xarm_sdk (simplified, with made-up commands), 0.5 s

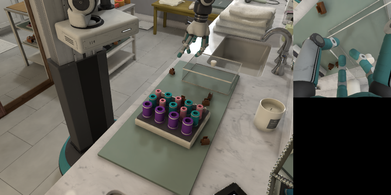R 395 356 147, 0 -11 -99, 94 33 -4, 30, tips 0 -22 146, 113 -37 129, 14 19 146, -14 19 146, -110 -36 132. Base. Camera 970 -501 672, -57 54 -62, 69 73 0
arm.set_servo_cartesian([394.7, 355.9, 147.4, -177.9, 6.1, 109.6])
arm.set_gripper_position(164)
arm.move_thumb(0.0, -22.0, 146.4)
arm.move_index(112.7, -36.6, 129.3)
arm.move_middle(14.0, 19.3, 146.4)
arm.move_ring(-14.0, 19.3, 146.5)
arm.move_little(-110.0, -35.9, 131.8)
base.move(0.0, 0.0, 0.0)

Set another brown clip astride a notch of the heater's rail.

arm.set_servo_cartesian([323.3, 309.6, 89.2, -176.0, 11.3, 105.6])
arm.set_gripper_position(94)
arm.move_thumb(0.0, -13.7, 142.7)
arm.move_index(109.5, -35.8, 132.0)
arm.move_middle(8.8, 12.3, 143.1)
arm.move_ring(-8.9, 12.1, 143.1)
arm.move_little(-110.3, -35.7, 131.5)
base.move(0.1, 0.0, 0.0)
